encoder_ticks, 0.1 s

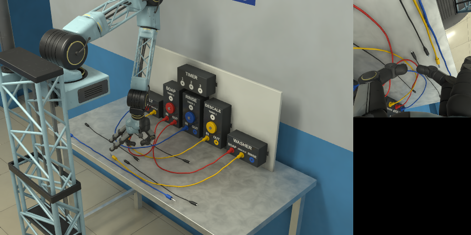R joints -9 73 -10 134 -32 -38 -110, 418 23 105, 10 17 -98, -81 58 2, 20, tips 0 -23 158, 30 125 157, 0 20 160, -30 125 157. Torso joints 904. Camera -898 -1564 1382, 62 62 -48, 71 -71 0
1949,2873,1930,3569,1683,1621,791,20,0,-23,158,30,125,157,0,20,160,-30,125,157,904

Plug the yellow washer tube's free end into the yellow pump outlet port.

1873,2873,1953,3581,1701,1653,705,20,0,-23,158,30,125,157,0,20,160,-30,125,157,903
